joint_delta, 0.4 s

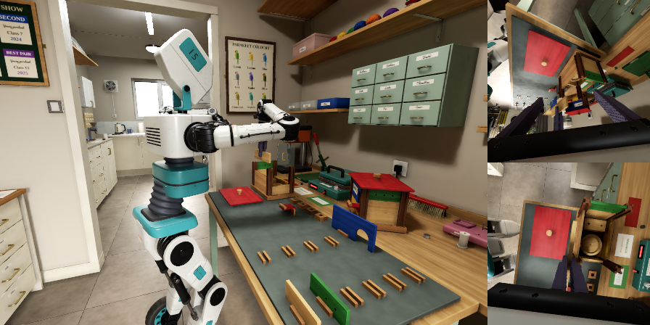R joints 95 32 -72 97 -82 102 -3, 464 -110 1048, 4 13 -99, 93 -36 -1, 8. L joints 127 60 -118 104 141 -54 -47, 479 137 1094, 17 -71 -68, 97 23 0, 128. Torso joints 345. Base. Camera -370 -931 1240, 64 74 -20, 76 -65 0

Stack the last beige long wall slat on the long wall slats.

R482368466324437451440492 L499500500502499502500500 T502 B500500500
